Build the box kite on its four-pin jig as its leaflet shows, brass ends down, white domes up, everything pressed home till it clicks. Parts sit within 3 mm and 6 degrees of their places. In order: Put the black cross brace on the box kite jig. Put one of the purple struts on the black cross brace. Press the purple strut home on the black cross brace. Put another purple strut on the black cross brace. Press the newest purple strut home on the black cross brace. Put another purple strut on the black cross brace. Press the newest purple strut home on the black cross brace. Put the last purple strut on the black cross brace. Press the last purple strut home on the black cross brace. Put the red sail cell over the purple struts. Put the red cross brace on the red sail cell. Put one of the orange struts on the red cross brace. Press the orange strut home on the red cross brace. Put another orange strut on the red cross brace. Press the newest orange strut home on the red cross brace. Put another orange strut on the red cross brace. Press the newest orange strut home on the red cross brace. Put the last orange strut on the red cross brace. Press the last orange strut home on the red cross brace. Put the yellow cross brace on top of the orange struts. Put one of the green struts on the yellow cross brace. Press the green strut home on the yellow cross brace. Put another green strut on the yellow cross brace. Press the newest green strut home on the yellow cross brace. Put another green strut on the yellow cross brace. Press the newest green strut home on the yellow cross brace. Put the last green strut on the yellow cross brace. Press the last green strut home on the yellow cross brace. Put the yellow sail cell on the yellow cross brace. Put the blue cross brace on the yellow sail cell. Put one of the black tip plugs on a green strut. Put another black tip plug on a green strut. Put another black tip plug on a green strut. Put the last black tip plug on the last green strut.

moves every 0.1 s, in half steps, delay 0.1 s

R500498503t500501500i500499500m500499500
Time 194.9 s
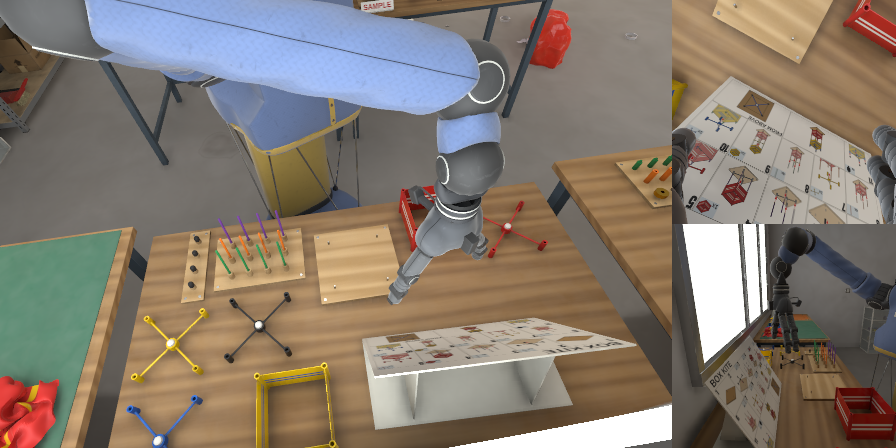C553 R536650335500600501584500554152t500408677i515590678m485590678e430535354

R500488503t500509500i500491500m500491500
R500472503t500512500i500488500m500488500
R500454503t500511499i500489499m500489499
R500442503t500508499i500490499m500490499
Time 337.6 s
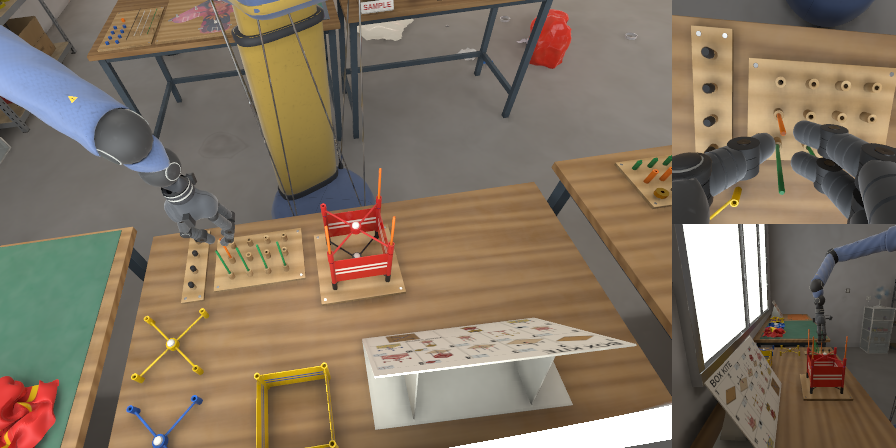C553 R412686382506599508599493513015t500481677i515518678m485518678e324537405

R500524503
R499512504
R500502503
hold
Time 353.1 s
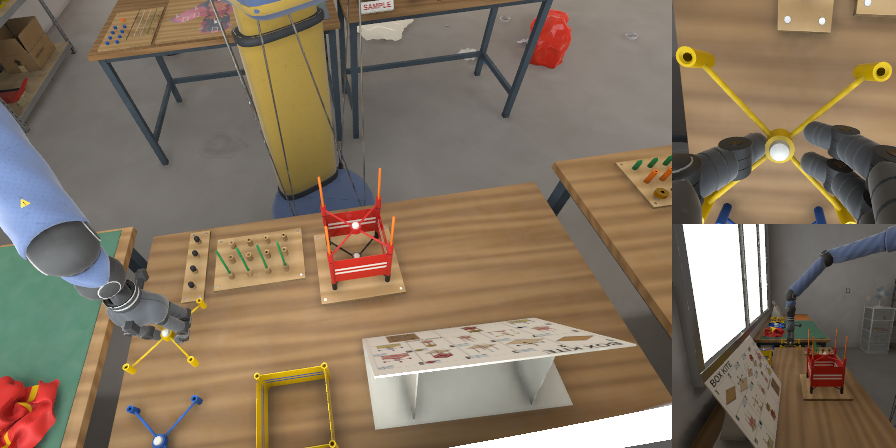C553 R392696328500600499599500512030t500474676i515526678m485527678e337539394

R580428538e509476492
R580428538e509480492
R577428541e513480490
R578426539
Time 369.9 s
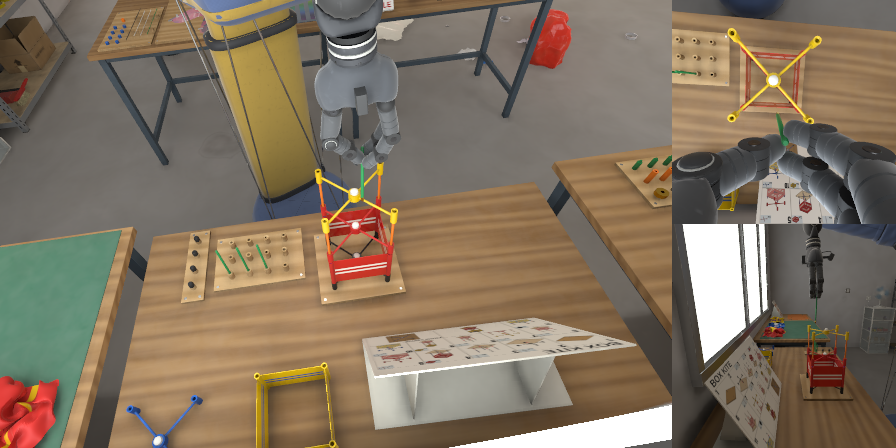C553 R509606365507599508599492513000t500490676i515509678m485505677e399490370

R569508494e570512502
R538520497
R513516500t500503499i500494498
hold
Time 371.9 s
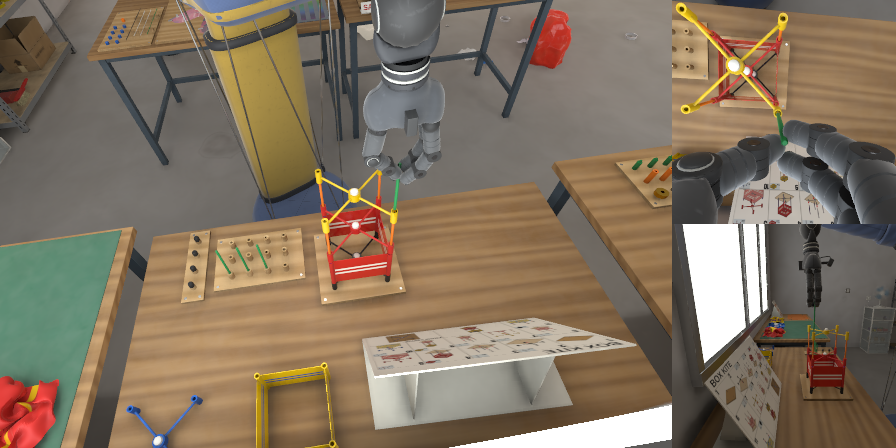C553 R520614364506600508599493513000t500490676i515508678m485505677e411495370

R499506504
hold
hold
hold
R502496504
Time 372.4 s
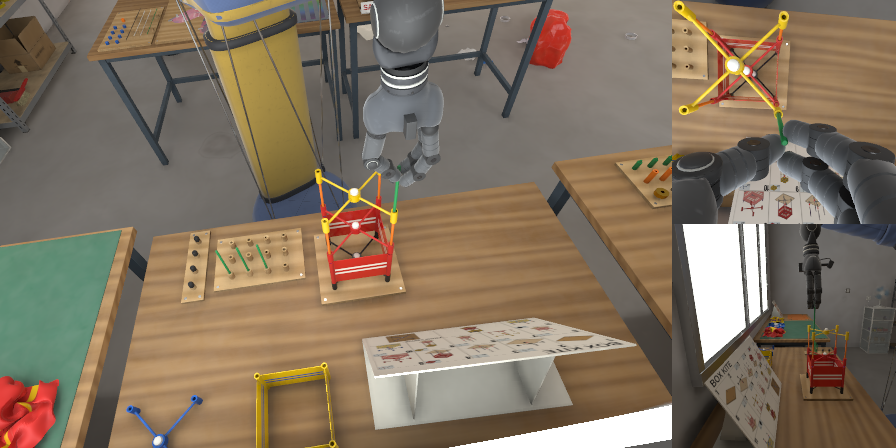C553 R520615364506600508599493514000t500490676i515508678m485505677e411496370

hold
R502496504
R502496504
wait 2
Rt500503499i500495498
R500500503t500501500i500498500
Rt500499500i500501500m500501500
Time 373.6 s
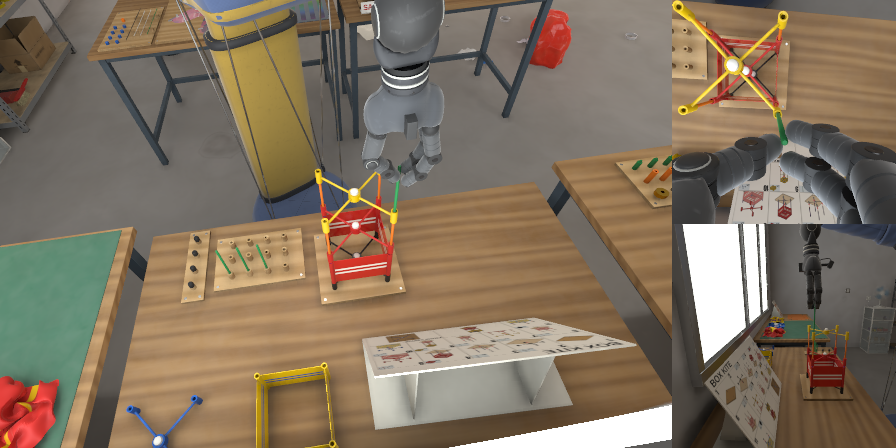C553 R520615364506600508599493514002t500486676i515512678m485509676e411496370

R502468504t500495500m500508501
R505460504m500506501
R510460500t500499501e511480506
R520472498m500502501e521486506
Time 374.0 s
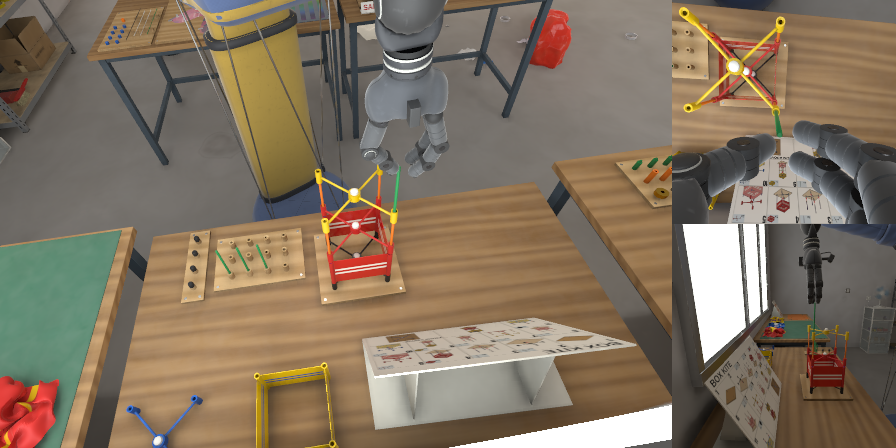C553 R521608364506600507599493514013t500481676i515517678m485516678e411492371

R527488498e527500504
R520500501e522508502
R507500501
hold
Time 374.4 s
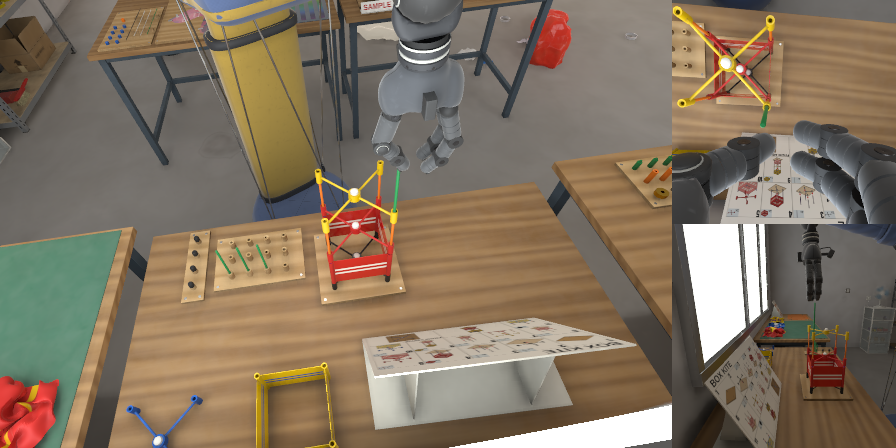C553 R525607363506600508599493513014t500481677i515518678m485517678e415492371

hold
hold
hold
R501500511
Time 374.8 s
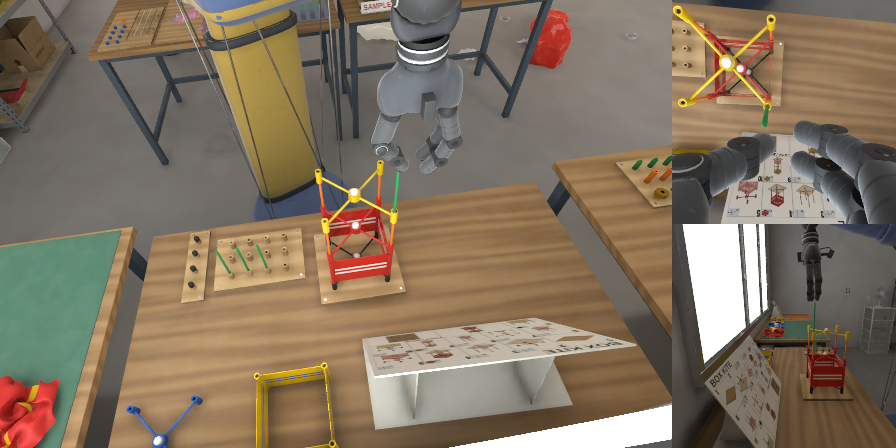C553 R525607363506600508599493514014t500481677i515518678m485517678e415491371

R498504524
R496506527
R498506516
R501506506
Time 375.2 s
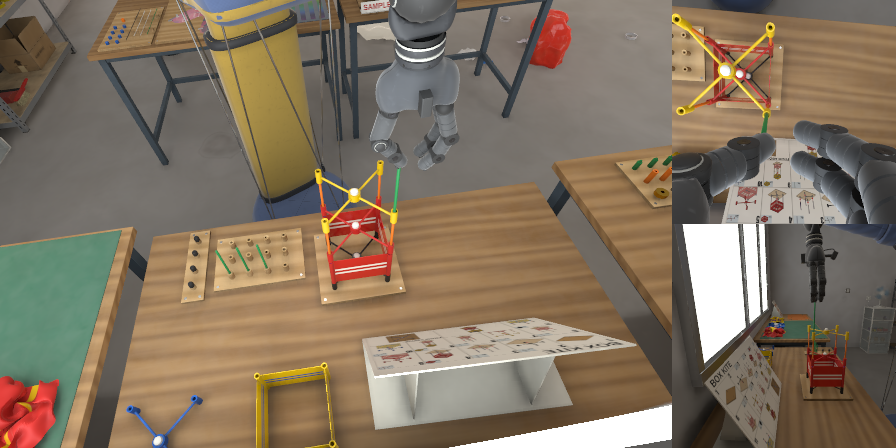C553 R524608367506600507599493514014t500481677i515518678m485517678e414492371

R500508503
Rt500499500
R500506503t500497501
hold
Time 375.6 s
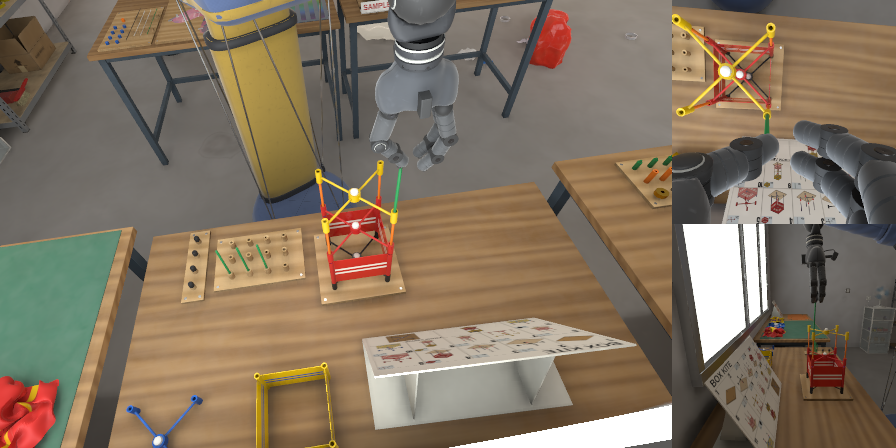C553 R524609367506600507599493514010t500485675i515518678m485517678e414493371

Rt500495502
R500506503t500494503
Rt500493503
hold
Rt500492503
hold
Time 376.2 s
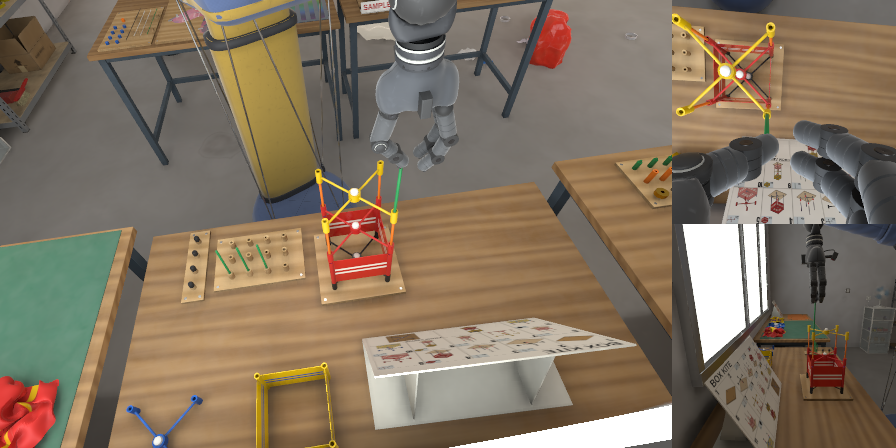C553 R524609367506600507599493514011t500483675i515518678m485517678e415493371

Rt500492503
hold
Rt500492504
hold
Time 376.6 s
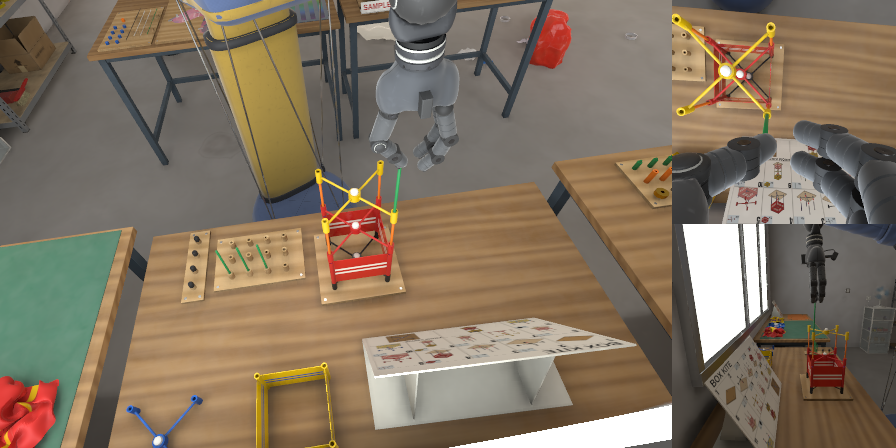C553 R524609366506600507599493514014t500481677i515518678m485517678e415493371

Rt500493503
hold
hold
Rt500494502
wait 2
R499498504
R499494504
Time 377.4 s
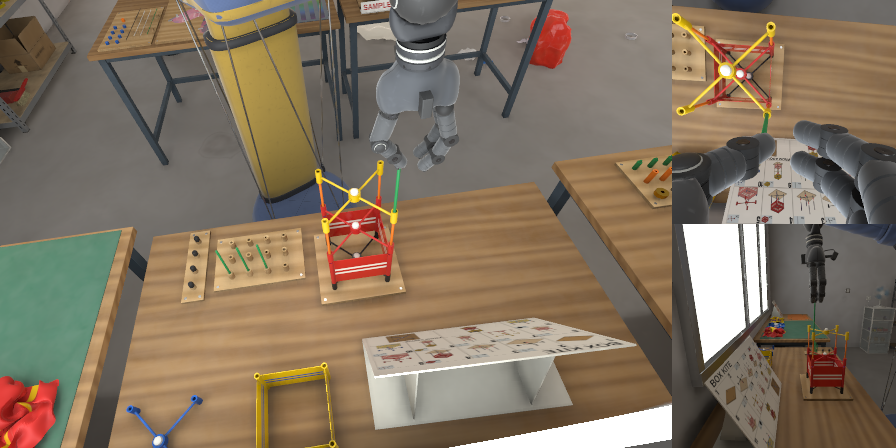C553 R524609366506600507599493514015t500479677i515518678m485517678e415493371

R499478504t500496502
R493460505t500504499
R464466507t500505498
R428490510t500505498
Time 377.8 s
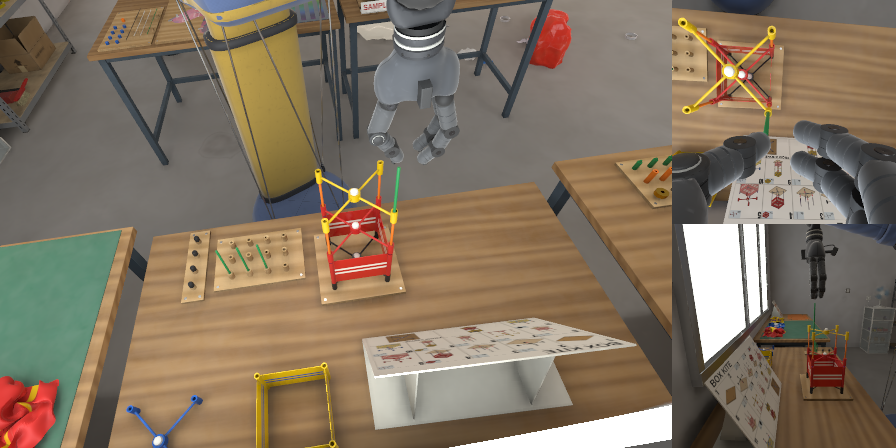C553 R519604367506600507599493513016t500479677i515518678m485517678e410490371

R407514511e413510490
R403530510e411520490
R407546511e415528491
R414554511502502501500e424534493
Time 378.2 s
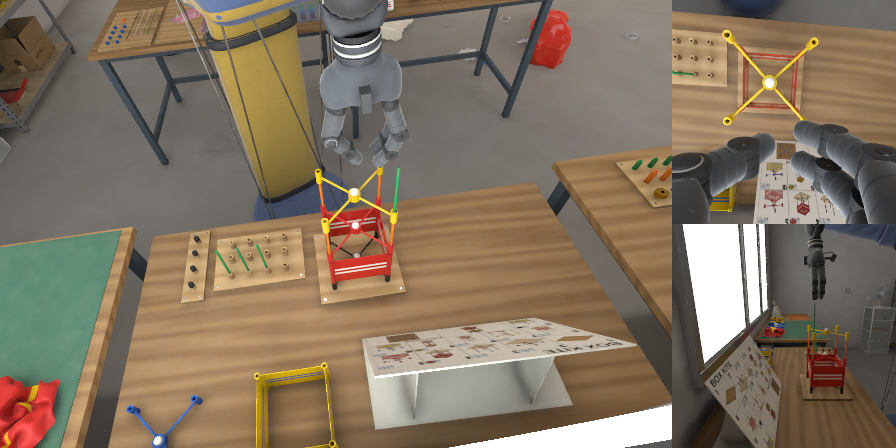C553 R501610368507600507599492514014t500481677i515518678m485517678e391493369

R417558511e423536495
R416558512500500500500e423538497
R413556513e418538501
R412556511e422536505
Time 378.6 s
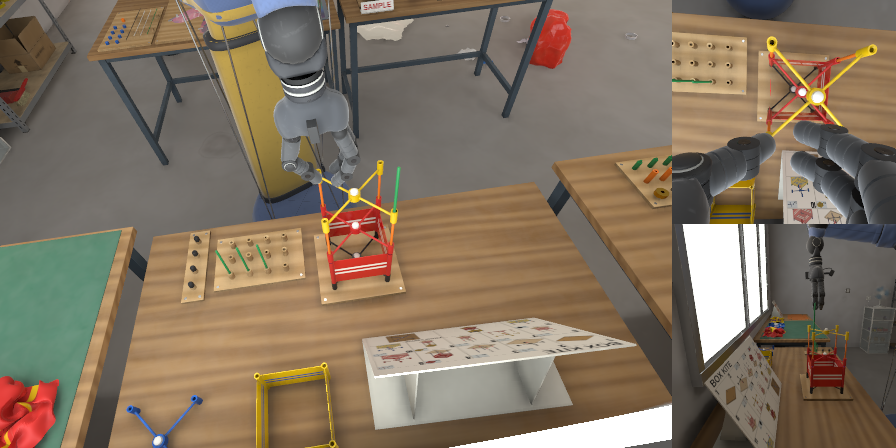C553 R482623370507600507599492513014t500481677i515518678m485517678e374500369

R413558510
R416560510
R421566509
R426570510e438542510
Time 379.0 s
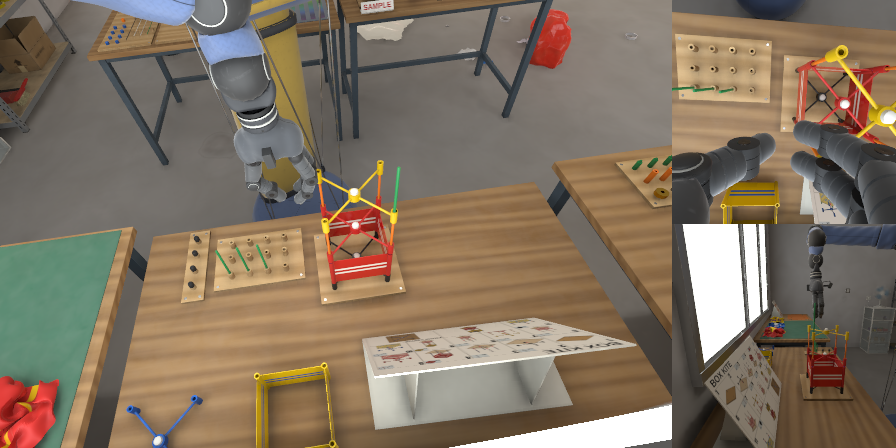C553 R464636371507599507599492513014t500481677i515518678m485517678e358509370

R431576509e444542509
R438580507e454546509
R441586510e457552509
R445586508e460548509
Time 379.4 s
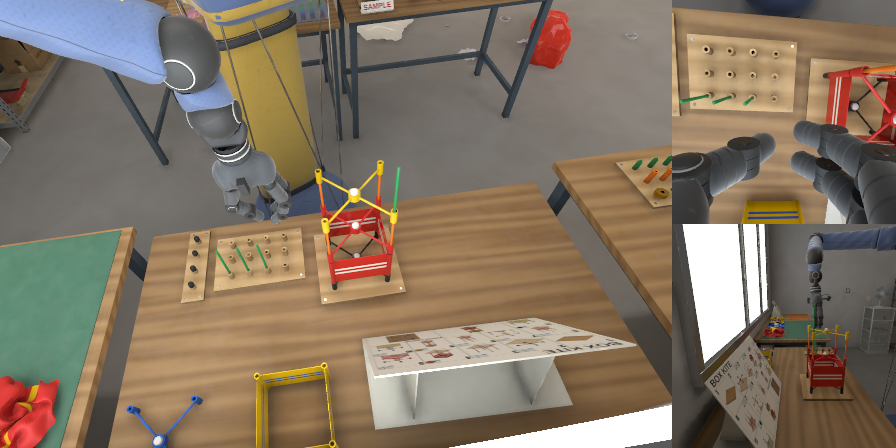C553 R450654373507600508599493513014t500481677i515518678m485517678e348518372

R448584507e465542508
R453582508
R467566507
R481546505
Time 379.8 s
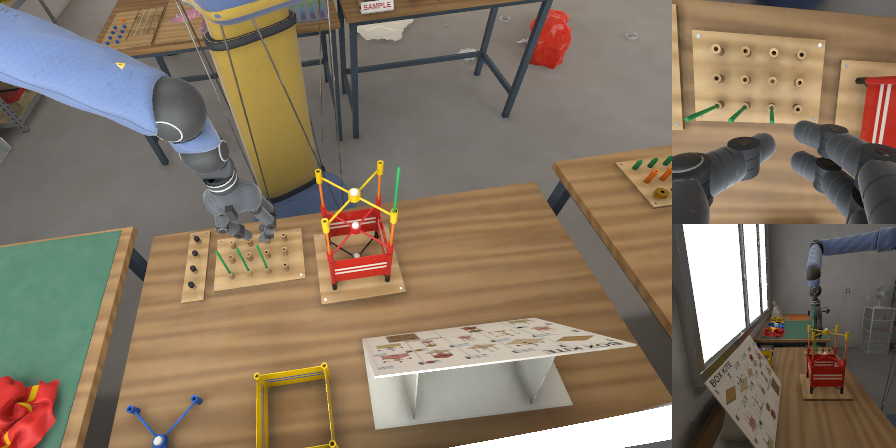C553 R440672373506600508599493513014t500481677i515518678m485517678e344527374

R493520502
R499504504e481530508
hold
hold
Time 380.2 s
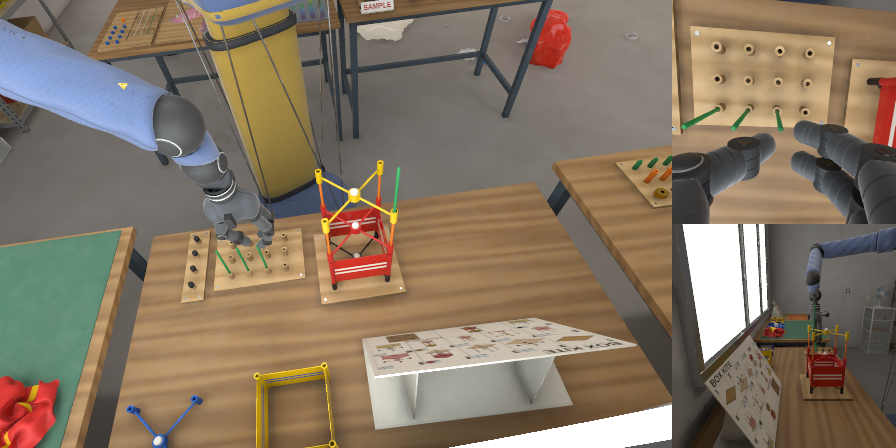C553 R439675374507600507599492513014t500481677i515518678m485517678e341532374

R503510500500500497500
R501528498
R500534500
R502532501
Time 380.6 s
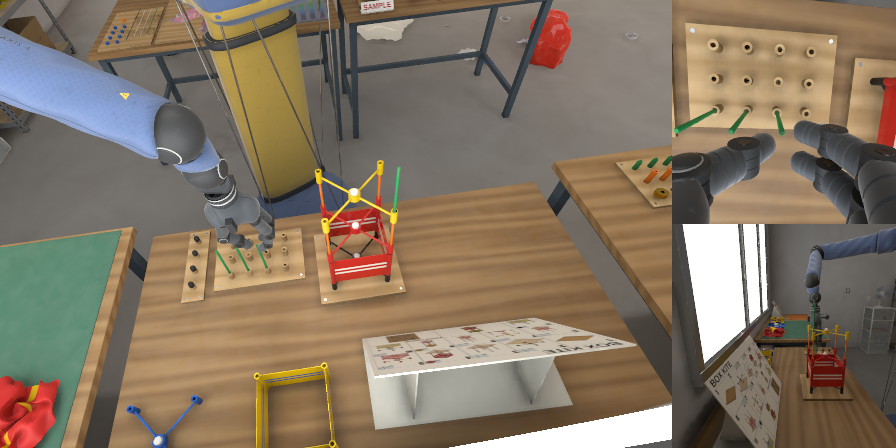C553 R439680373508599508599491513014t500481677i515518678m485517678e342535374

R500528503
R499524504
R500512503
hold
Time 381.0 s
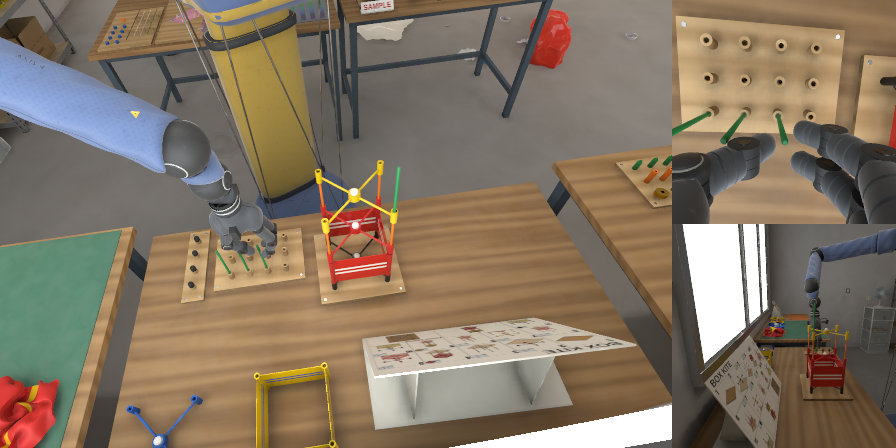C553 R439686373508599508599491513014t500481677i515518678m485517678e343538374

hold
R502498504t500505500i500495500m500495500
R503498505t500506500m500494500
Rt500506500i500495500m500494500
Rt500506500i500494500m500494500
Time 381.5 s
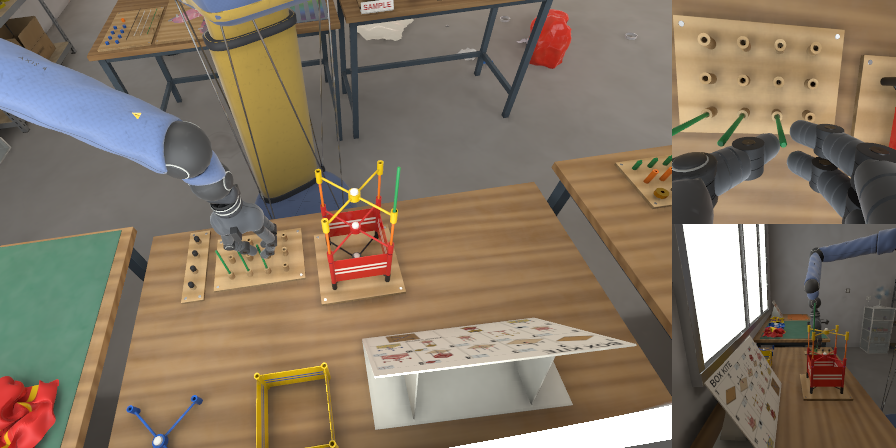C553 R439686373508599507599491513004t500486677i515513678m485512678e343538374

Rt500506500i500495500m500494500
Rt500502500i500498500m500499500
Rt500503498i500498498m500498498
Rt500505497i500495497m500497498
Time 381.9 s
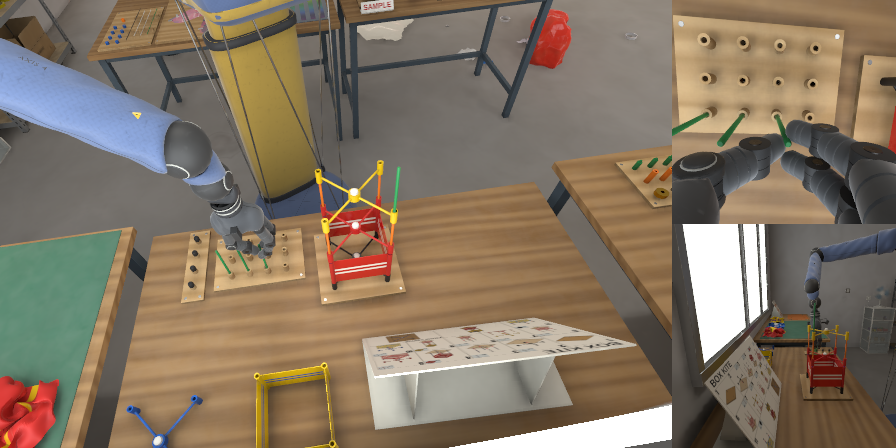C553 R439686373508599507599491513000t500490677i515511679m485508678e343538374

hold
R500494503m500497499
R500478503e497488500
R500460503e488478503
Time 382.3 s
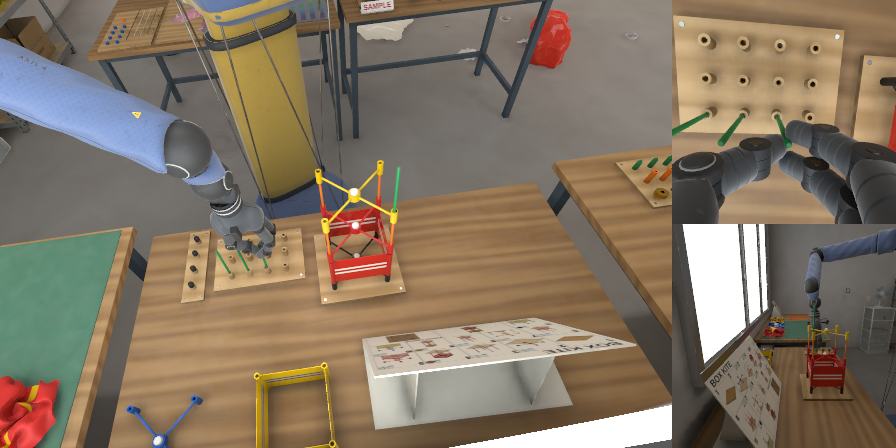C553 R439683373508599507599491513000t500491676i515510678m485506677e343537374

R502444504e483474505
R505434507e486474504
R521418509
R536406513
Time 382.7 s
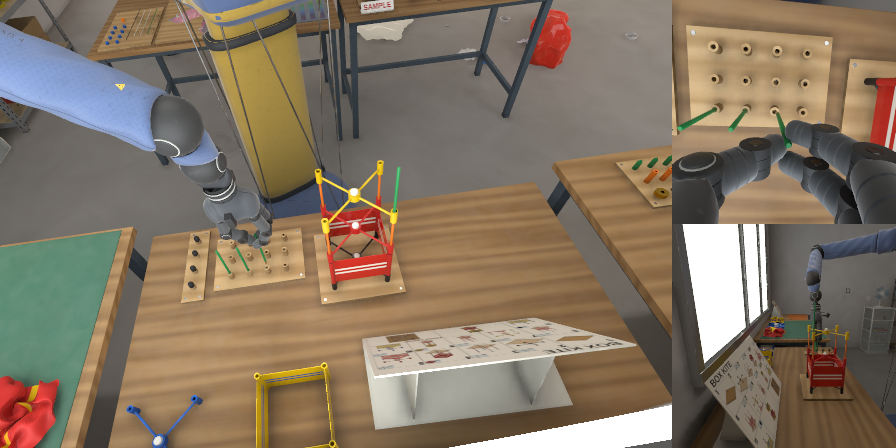C553 R441671374508599507599491513000t500491676i515510678m485506677e340531375

R544400515
R546400516e525448492
R545400518e529448492
R546398519e528452494
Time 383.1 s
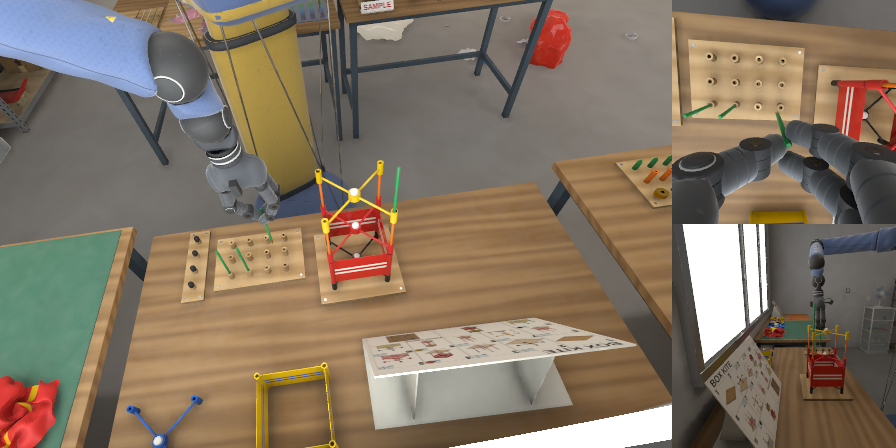C553 R450649377508599507599491513000t500491676i515510678m485506677e344520374

R543400519e527456496
R546396516e527450496
R546400516e527452496
R548400517e531452496
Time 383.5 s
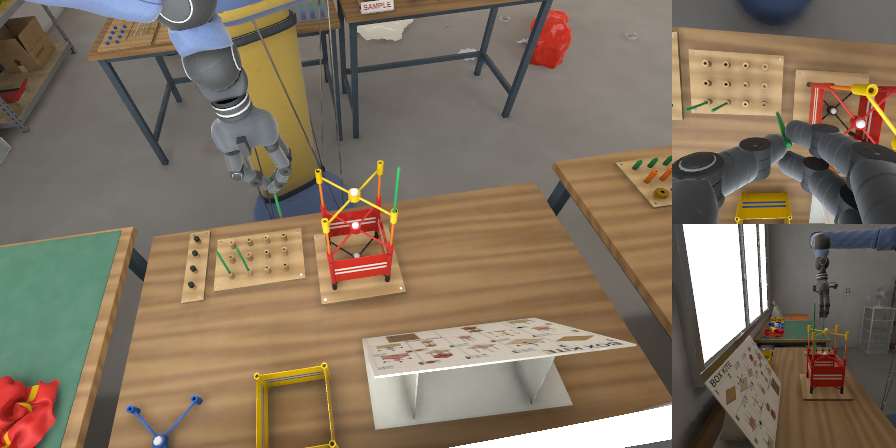C553 R459628380508599507599491513000t500491676i515510678m485506677e350509373

R551404520e538450497
R561412523
R576430527e572444493
R590448531e593434495
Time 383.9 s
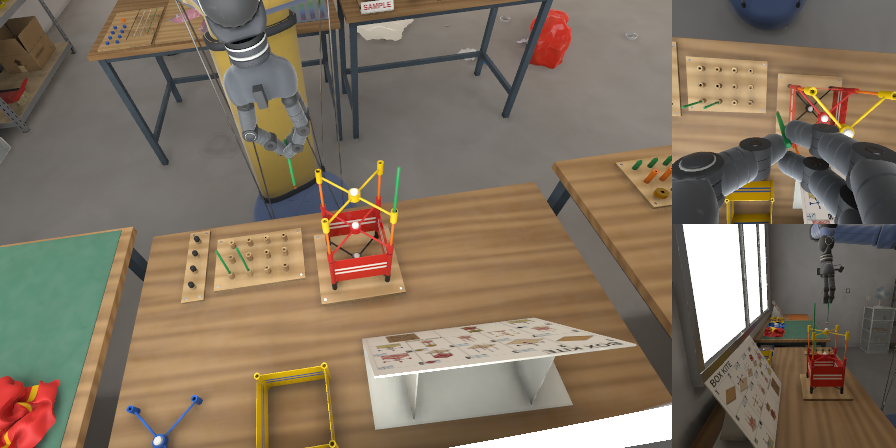C553 R472610384508599507599491513000t500491676i515510678m485506677e362497372

R598468534e602452494
R601484537
R602492535
R601492534e601498496
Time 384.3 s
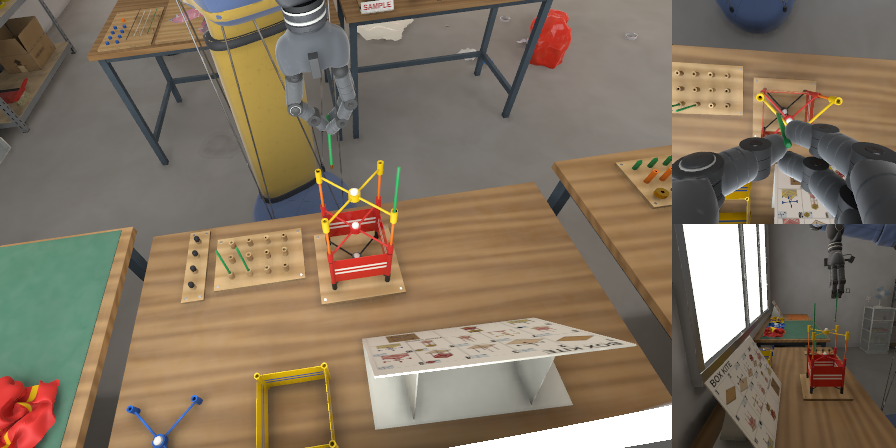C553 R494606391507599507599492513000t500491676i515510678m485506677e385490370

R599492536e600494500
R592494535e593500502
R568506526
R539520516
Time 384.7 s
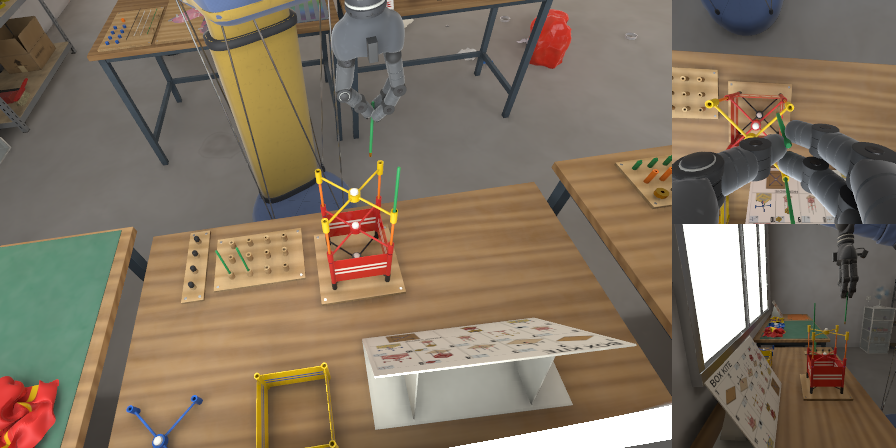C553 R513606398507599508599492513000t500491676i515510678m485506677e405489371

R513516506
R502504504
hold
hold
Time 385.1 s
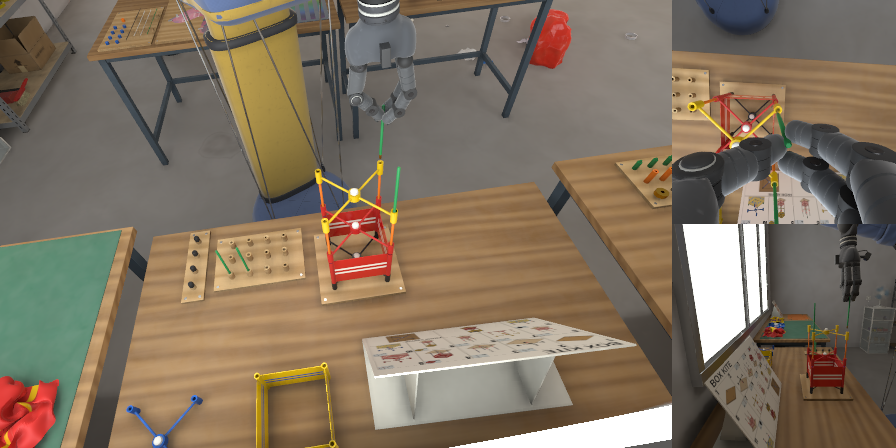C553 R514608398508599508599491513000t500491676i515510678m485506677e406491370

hold
hold
hold
R500500503
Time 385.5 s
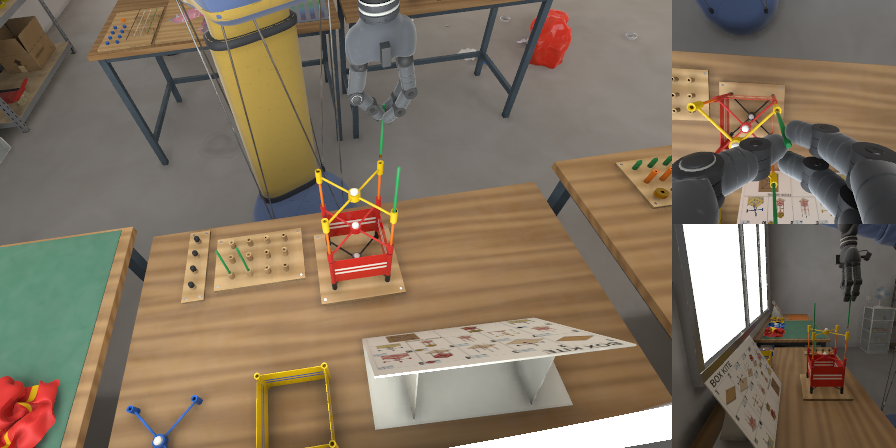C553 R515608398508599508599491513000t500491676i515510678m485506677e406491370

hold
hold
hold
R499504507
R500512510497500500500
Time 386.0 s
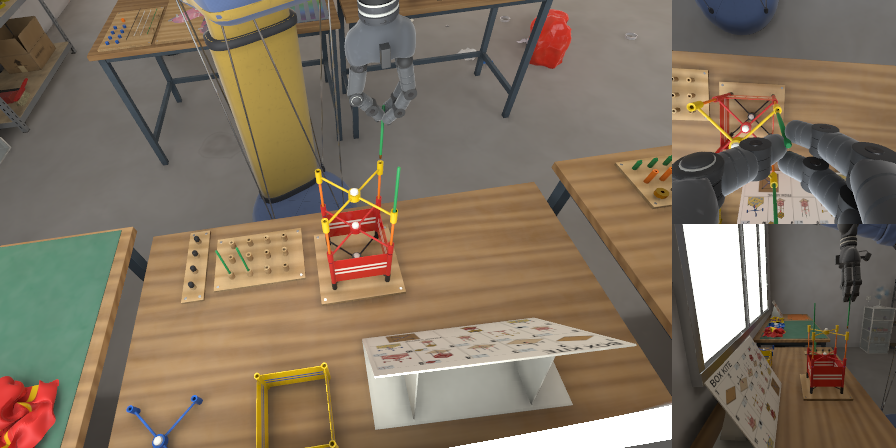C553 R515609398508599508599491513000t500491676i515510678m485506677e407492370

R499510507
hold
hold
hold
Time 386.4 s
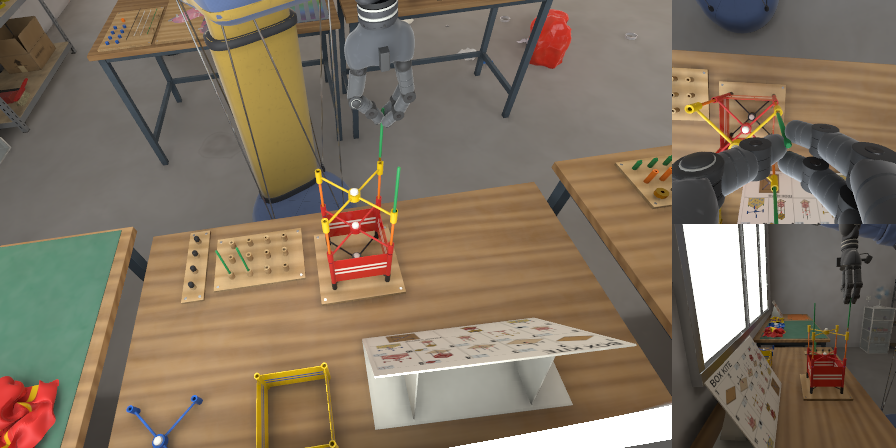C553 R514611399508599507599491513000t500491676i515510678m485506677e407492370

hold
R502498504
R502502504
R501506506501500498500
R499506504
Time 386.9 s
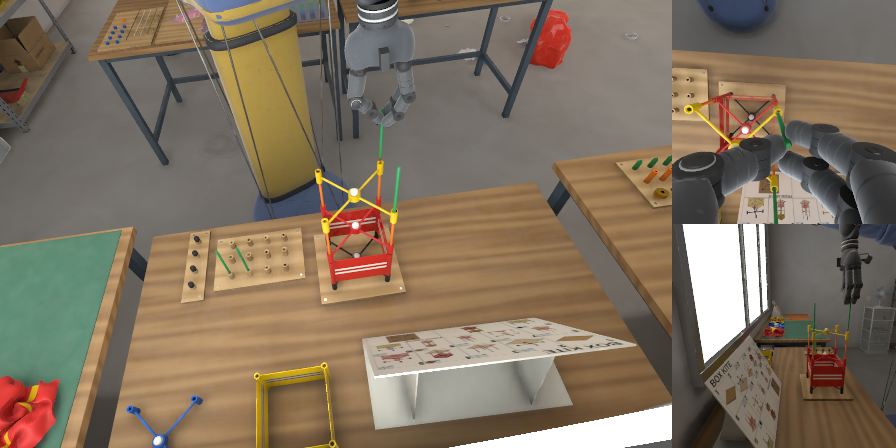C553 R515612399508599507599491513000t500491676i515510678m485506677e407493370

R500506503
R500506503
R502508504
R502508504
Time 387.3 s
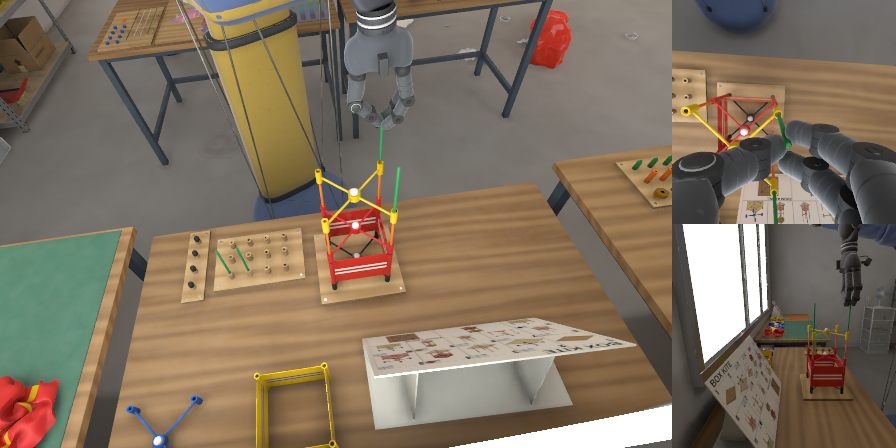C553 R514614399509599507599491513000t500491676i515510678m485506677e407495369

R500506503
R500502503
hold
hold
